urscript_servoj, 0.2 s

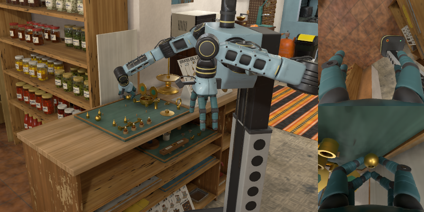R joints 50 57 -76 60 46 -82 35, 423 -598 47, -24 -59 -77, 93 -37 0, 25, tips 18 -20 130, 19 21 131, -19 6 126, -19 -6 126. L joints 93 116 -74 133 -78 105 -72, 264 428 335, 0 0 -100, 0 -100 0, 112, tips 19 66 131, 19 -66 131, -19 -66 131, -19 66 131. Torso joints 782. Base. Camera 552 1350 751, -15 -92 -37, -99 16 1
servoj([0.8658, 0.9940, -1.3193, 1.0414, 0.7942, -1.4323, 0.6187]) # right
rq_move(198) # right
set_thumb([0.018, -0.020, 0.130]) # right
set_index([0.019, 0.021, 0.131]) # right
set_middle([-0.019, 0.006, 0.126]) # right
set_ring([-0.019, -0.006, 0.126]) # right
servoj([1.6251, 2.0203, -1.2914, 2.3178, -1.3604, 1.8269, -1.2493]) # left
rq_move(0) # left
set_thumb([0.019, 0.066, 0.131]) # left
set_index([0.019, -0.066, 0.131]) # left
set_middle([-0.019, -0.066, 0.131]) # left
set_ring([-0.019, 0.066, 0.131]) # left
set_torso([0.782])
set_base([0.000, 0.000, 0.0000])

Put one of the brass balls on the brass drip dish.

servoj([0.8850, 1.0416, -1.3063, 1.1164, 0.8005, -1.4812, 0.6165]) # right
rq_move(232) # right
set_thumb([0.018, -0.004, 0.125]) # right
set_index([0.019, -0.004, 0.121]) # right
set_middle([-0.019, -0.001, 0.123]) # right
set_ring([-0.019, 0.001, 0.123]) # right
set_base([0.000, 0.000, -0.0005])
